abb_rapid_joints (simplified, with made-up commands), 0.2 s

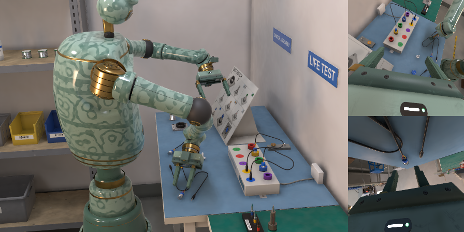R joints 76 8 -125 89 132 -123 66, 284 -178 49, -32 -69 -64, 91 -42 0, 44. L joints 63 68 -68 101 136 -61 -44, 479 238 249, 20 -75 -63, -97 -26 0, 110. Torso joints 380. Base. Camera 182 -1699 898, 5 93 -35, 100 -7 -4
T_ROB_R: MoveAbsJ [76.2,7.9,-125.5,88.9,132.4,-122.9,66.4], v10, fine, tool0;
T_ROB_R: g_MoveTo 44.1;
T_ROB_L: MoveAbsJ [63.1,67.7,-67.7,101.3,135.9,-60.6,-43.9], v10, fine, tool0;
T_ROB_L: g_MoveTo 110.0;
Set_torso [379.5];
Set_base [0.0,0.0,0.0];

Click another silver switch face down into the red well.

T_ROB_R: MoveAbsJ [74.5,7.8,-125.4,86.7,130.7,-122.6,65.0], v60, fine, tool0;
T_ROB_R: g_MoveTo 34.1;
